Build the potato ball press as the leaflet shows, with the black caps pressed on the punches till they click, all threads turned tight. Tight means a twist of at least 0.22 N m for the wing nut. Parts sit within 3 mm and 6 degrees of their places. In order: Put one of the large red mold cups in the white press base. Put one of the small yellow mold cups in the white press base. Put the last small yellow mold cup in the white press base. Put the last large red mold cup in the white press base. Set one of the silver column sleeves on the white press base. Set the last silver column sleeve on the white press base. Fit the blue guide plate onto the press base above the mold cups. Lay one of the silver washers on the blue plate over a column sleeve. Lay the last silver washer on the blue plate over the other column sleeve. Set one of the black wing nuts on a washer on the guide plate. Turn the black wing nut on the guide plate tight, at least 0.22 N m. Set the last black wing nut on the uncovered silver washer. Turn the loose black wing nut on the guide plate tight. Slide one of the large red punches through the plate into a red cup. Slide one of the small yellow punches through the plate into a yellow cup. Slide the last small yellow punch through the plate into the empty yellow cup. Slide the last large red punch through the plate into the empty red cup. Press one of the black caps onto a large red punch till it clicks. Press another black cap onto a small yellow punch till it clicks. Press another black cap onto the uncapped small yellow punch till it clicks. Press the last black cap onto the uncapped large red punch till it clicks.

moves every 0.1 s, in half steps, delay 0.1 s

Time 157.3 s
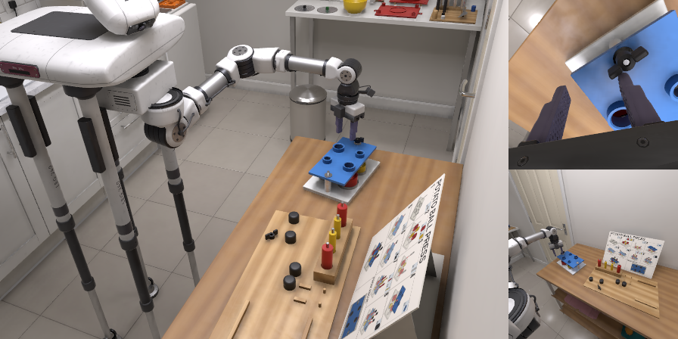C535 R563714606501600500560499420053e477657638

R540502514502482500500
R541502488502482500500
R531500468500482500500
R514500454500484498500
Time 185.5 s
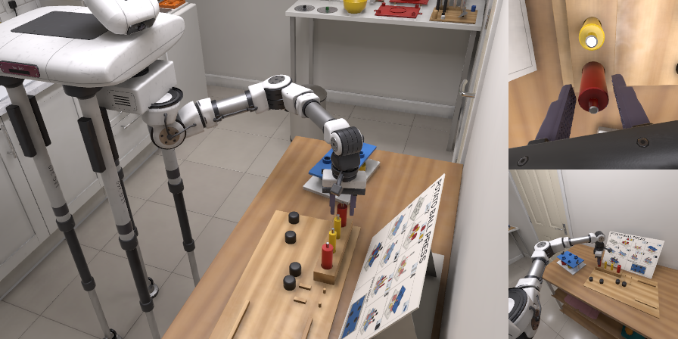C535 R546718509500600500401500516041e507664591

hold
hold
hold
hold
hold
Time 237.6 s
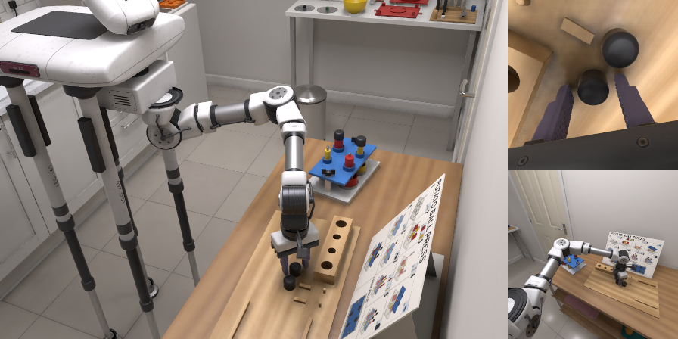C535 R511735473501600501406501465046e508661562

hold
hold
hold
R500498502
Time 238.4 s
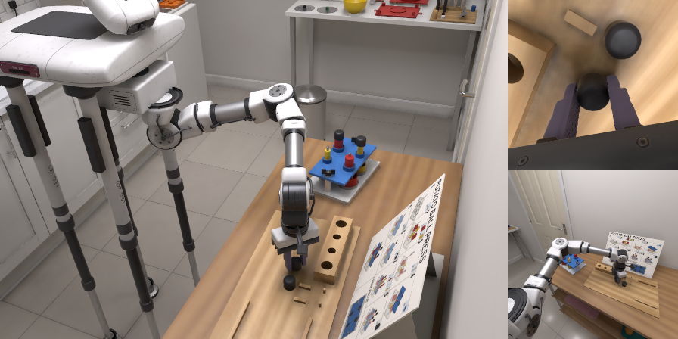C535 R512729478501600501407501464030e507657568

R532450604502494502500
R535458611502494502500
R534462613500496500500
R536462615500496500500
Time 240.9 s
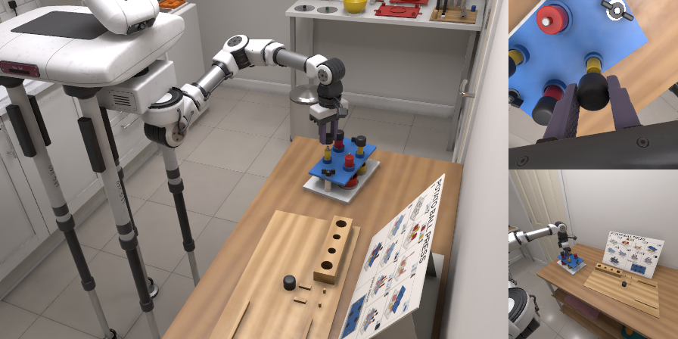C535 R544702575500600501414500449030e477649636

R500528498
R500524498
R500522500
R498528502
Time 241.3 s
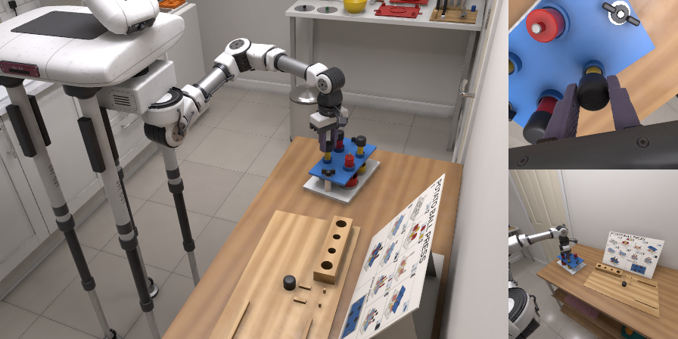C535 R544707574501600501414501449030e477651636

R500532500
R500534500
hold
hold
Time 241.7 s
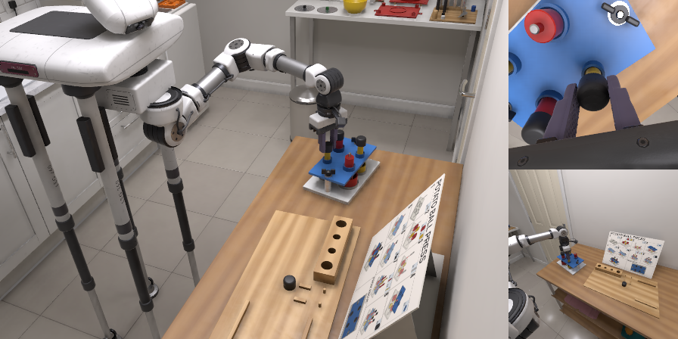C535 R543707574502600501414502449030e477651636

R502516502
R502502502500500502512
R500500502
R500500502
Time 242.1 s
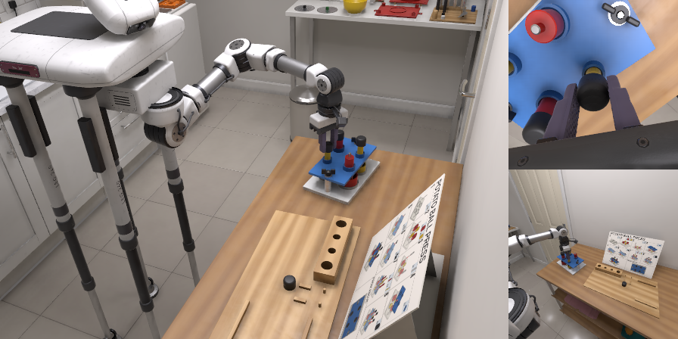C535 R544707574501600500414501449030e477651636

hold
hold
hold
R500496500
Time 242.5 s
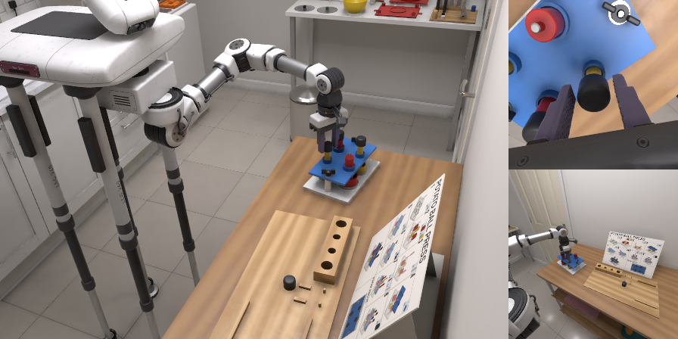C535 R544707574501600500414501449042e477651636

R500480500
R499460496
R491440474500498500500
R481434445500498500503
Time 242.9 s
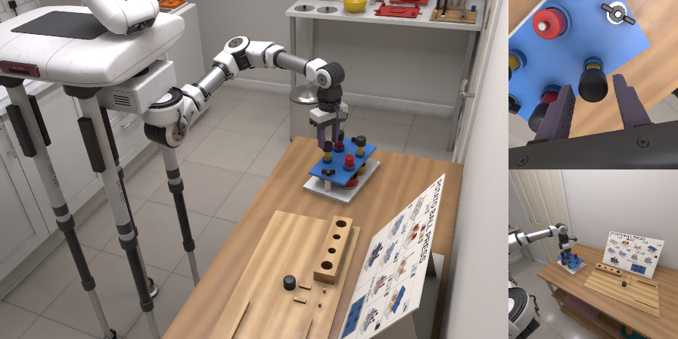C535 R543699572501600500414501449042e477647634

R471454412500496500500e526476460
R464484388500494500500e548508455
R459508379e555518448
R460522377500496500500
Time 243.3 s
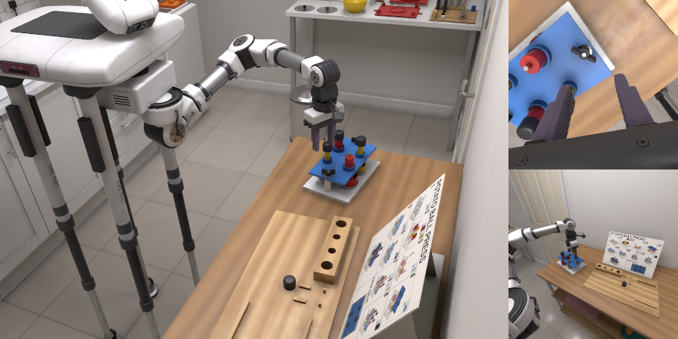C535 R535694550501600500416501446045e485646625

R461530380500494500500
R461532380500494500500
R461536382500494502500
R461536382498494500500e552532417
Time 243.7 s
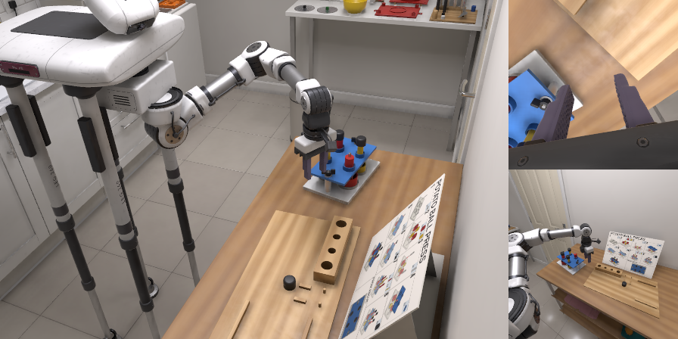C535 R527701524500600501418501443045e495645609

R461538382498494500500e551544412
R461538382e540528404
R461538382500496500500e531516398
R461538382498494500500
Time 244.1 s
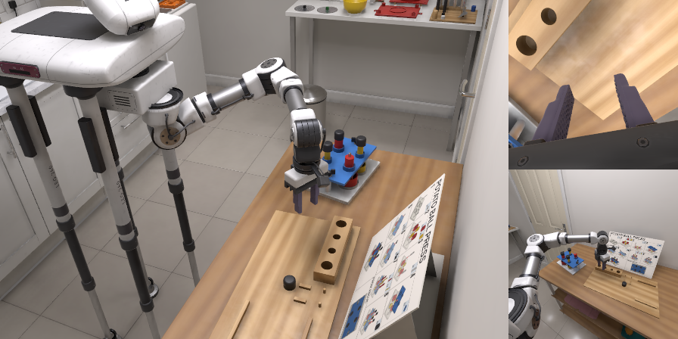C535 R518709498500600501420501439045e505652588

R461538382498494500500
R460538384500496500500
R462542386500496500500
R466548395498494500500
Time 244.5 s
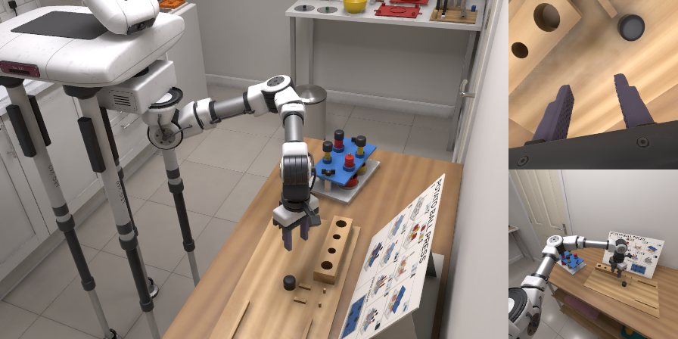C535 R510718473500600501423501436045e507656563

R476546428
R488538461
R497520485
hold
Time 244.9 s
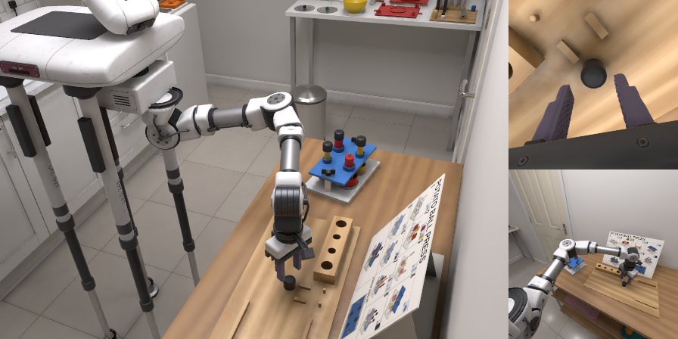C535 R506726462500600500424500435045e506660553

hold
hold
R502520502
R502538502
R500546502
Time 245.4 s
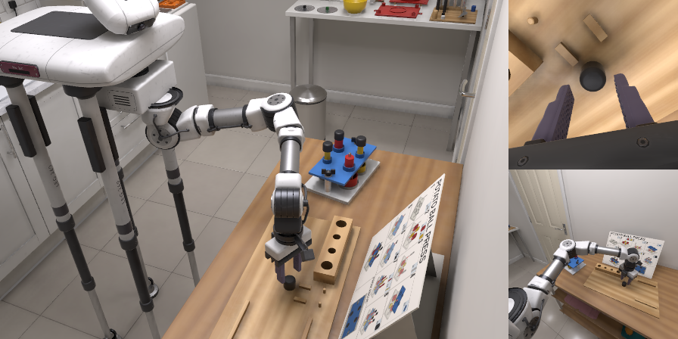C535 R506728462500600500424500435045e507662553

R498540500500500500474
R500524500
R500508500
hold
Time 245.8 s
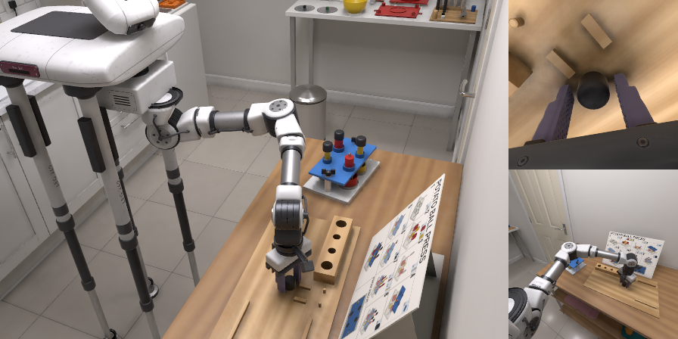C535 R506735462500600500424500435033e507665552

hold
hold
R500496500
R503482507
R511464518
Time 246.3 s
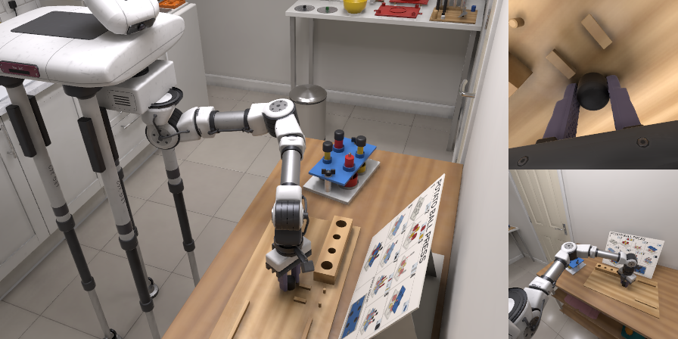C535 R506735462500600500424500435030e507664553

R528450553
R544448586
R552452605
R555458611
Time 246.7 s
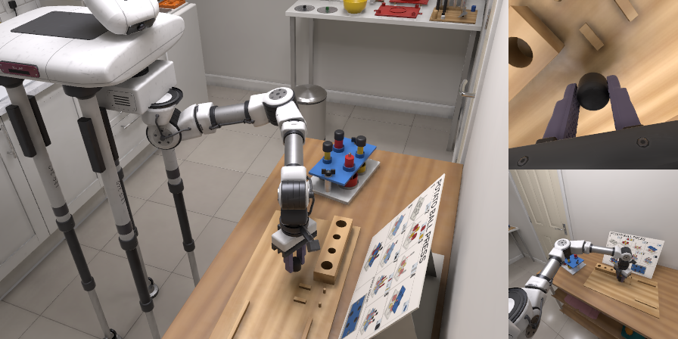C535 R513724476500600500424500435030e508658569

R557462612
R557464612
R556464614
R556464614
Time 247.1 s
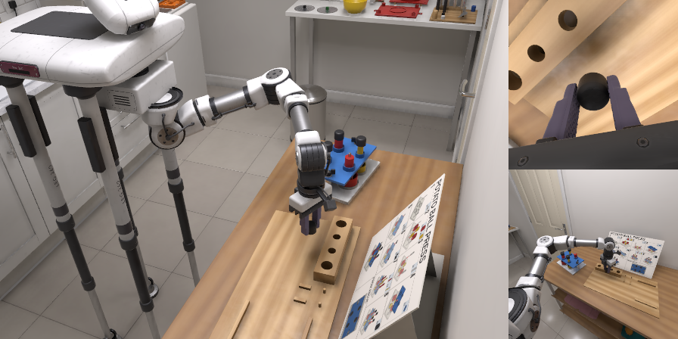C535 R525716500500600500424500435030e504654592

R556464614
R557464612
R557464612e469498571
R559464612
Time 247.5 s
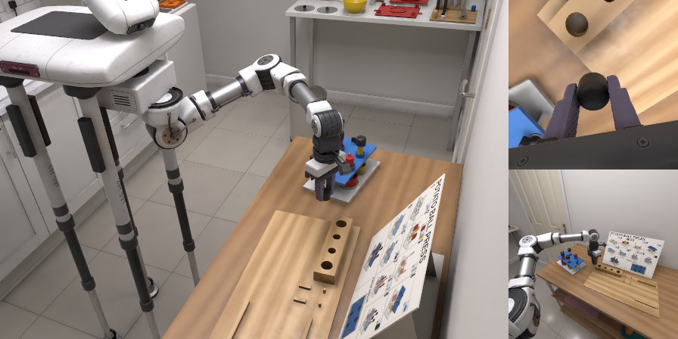C535 R538708525500600500424500435030e498652609

R558464614
R557464612500500500500
R555464609
R552468605
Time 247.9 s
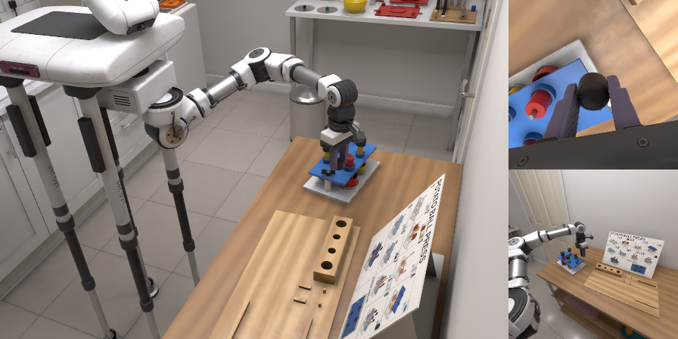C535 R550700549500600499424500435030e491651620

R540478582
R526488552
R514496523
R505498507
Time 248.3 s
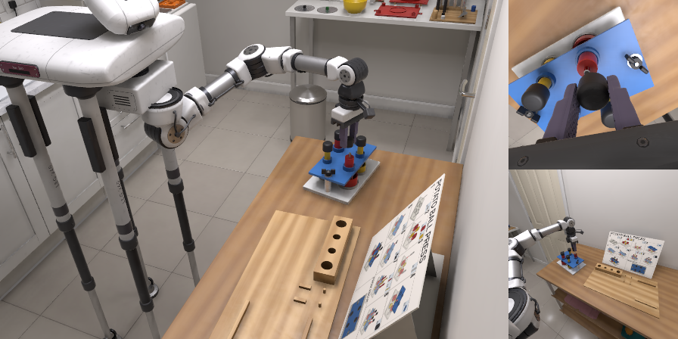C535 R558696565500600500424500435030e489651623

R500500500
hold
hold
hold
R503516495
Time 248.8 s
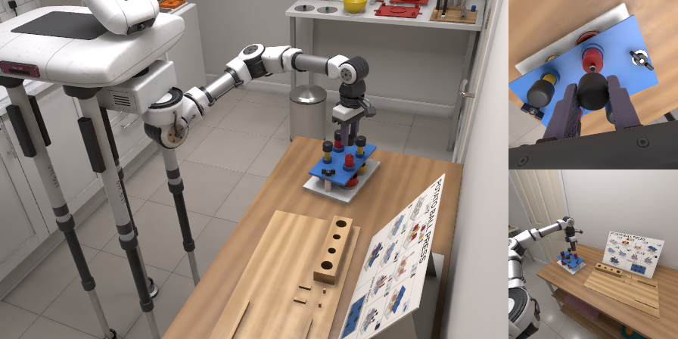C535 R558696565500600500424500435030e489651623

R506530491
R506538491
R503538496
R500534500
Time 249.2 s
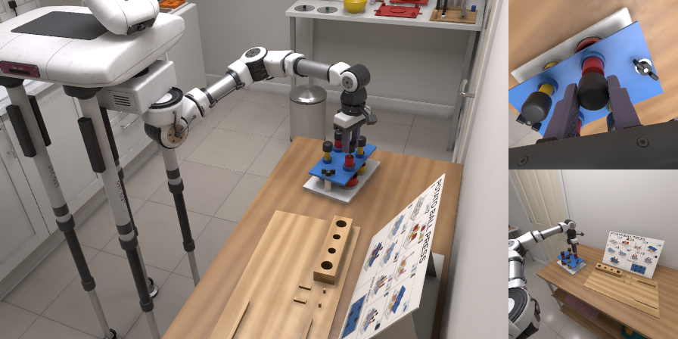C535 R559703563500600500424500435030e491654623

R500528500498500500500
R500524498
R500524500
R500528500
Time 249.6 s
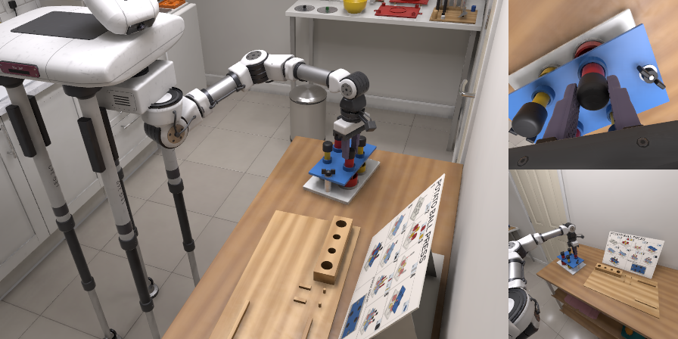C535 R559707563501600499424500435030e491656623

R502534500
R502534500
hold
hold
R500516500
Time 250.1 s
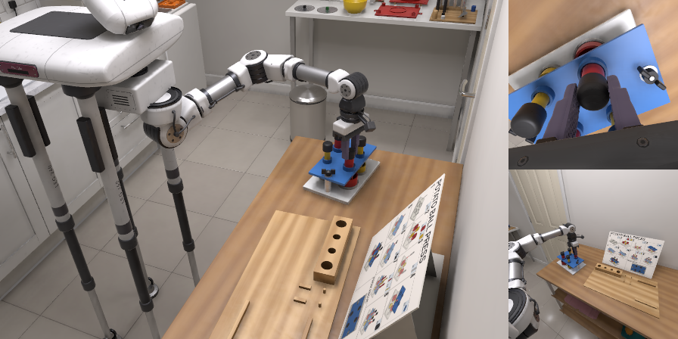C535 R559707563501600499424500435030e491657624

R500502500502500502512
R500500500
hold
R500500502
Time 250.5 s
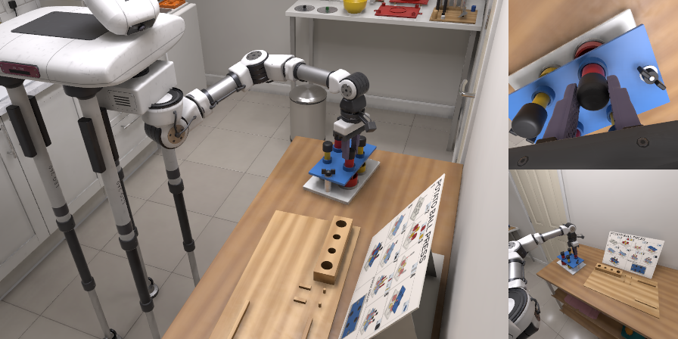C535 R559707563501600500424500435040e491656623

R502496500
R500478500
R498456500
R490426500
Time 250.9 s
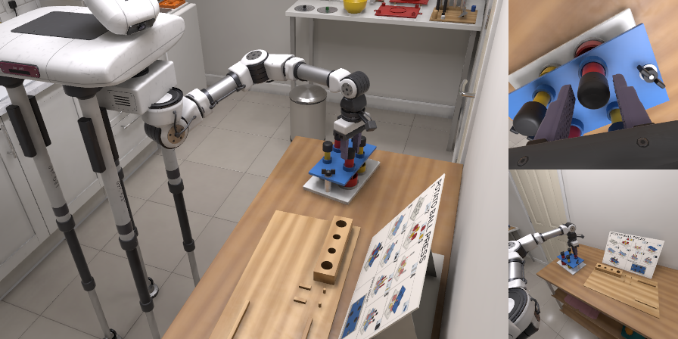C535 R559704563500600500424500435042e490654623

R477406501500500500517
R454406503
R432420504
R413442507
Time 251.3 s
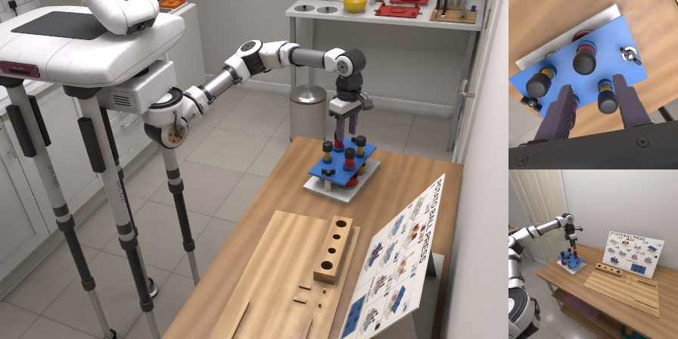C535 R552685564501600500424500435043e484644625

R405460505
R418476504
R442488503
R471498502
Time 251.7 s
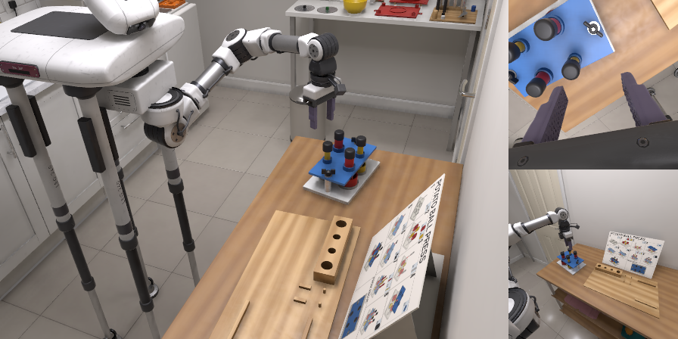C535 R534677565501600500424501435059e475640632

hold
R498500500
hold
R500500500
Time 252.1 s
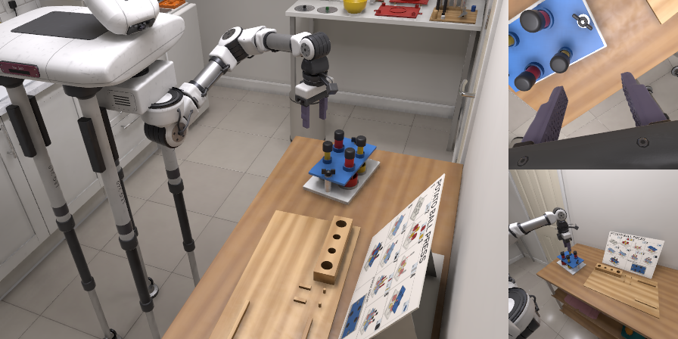C535 R532677565501600500424500435059e474640633

hold
hold
hold
hold
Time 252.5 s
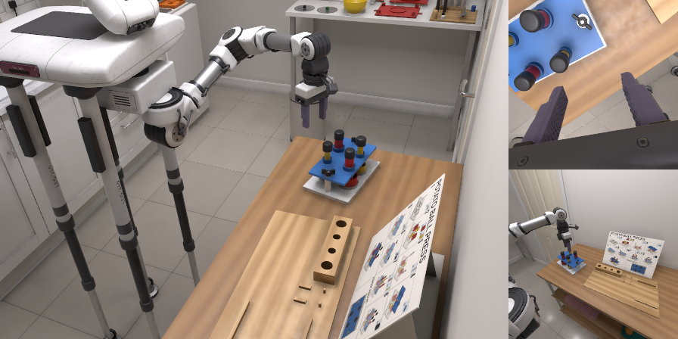C535 R532677565500600500424500435059e474640633

hold
hold
hold
hold
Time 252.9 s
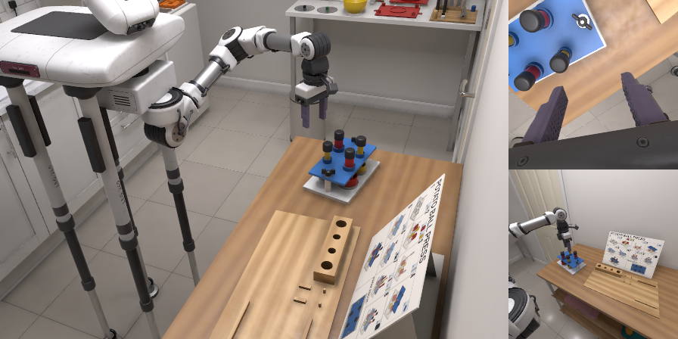C535 R532677565500600500424500435059e474640633

done
